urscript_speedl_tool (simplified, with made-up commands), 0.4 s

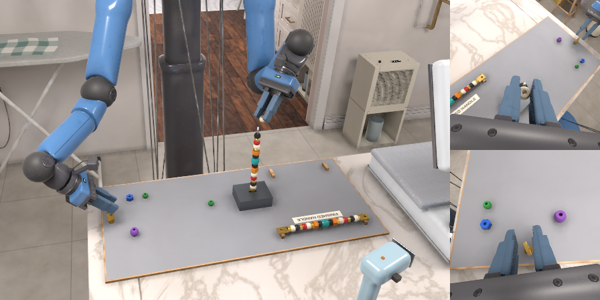R -280 847 956, 66 71 23, 33 0 -94, 24. L 124 626 1079, -43 71 -56, -79 0 61, 17. Base. Camera 921, 2 57 82, 100 -3 0

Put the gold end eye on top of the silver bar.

right: speedl(in_tool([-0.018, -0.002, 0.003, 0.01, 0.04, -0.01]), a=5)
right: rq_move(189)
left: speedl(in_tool([0.000, 0.000, 0.000, 0.00, 0.00, 0.00]), a=5)
left: rq_move(223)
set_base([0.000, 0.000, 0.000])
